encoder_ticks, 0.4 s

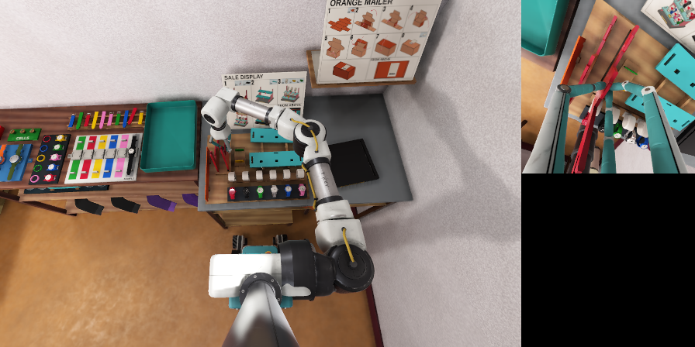R joints 83 -1 -96 57 -94 81 -33, 559 154 144, 0 0 -100, 3 -100 0, 3, tips 0 -10 199, 5 5 198, -4 5 199. Torso joints 457. Base. Camera 37 -4 1156, 36 -1 -93, -2 -100 0
2990,2036,958,2699,981,2971,1675,3,0,-10,199,5,5,198,-4,5,199,457,0,0,2048

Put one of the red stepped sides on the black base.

2998,2051,962,2714,986,2979,1708,5,0,4,194,-7,-4,192,11,-7,191,457,0,0,2048
